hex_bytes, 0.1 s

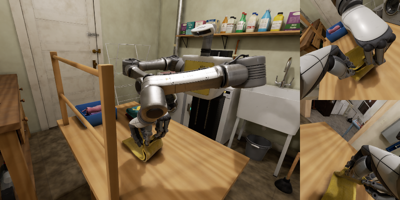R 62 361 554, -2 99 -13, 66 -9 -74, 3, tips 16 38 135, 25 58 137, 7 58 138, -11 52 132. L -6 362 496, 17 98 4, 64 -8 -76, 0, tips 17 -39 135, 25 -54 136, 6 -57 135, -12 -51 132. Base. Camera 1252, 1 34 94, 100 -4 0

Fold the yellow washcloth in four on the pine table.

80A76580C7D07E4801FFF8008008008008008008008008008008008007F77617FF7958157FDFFF8008008007FF80F7F6800800800800800800800800800
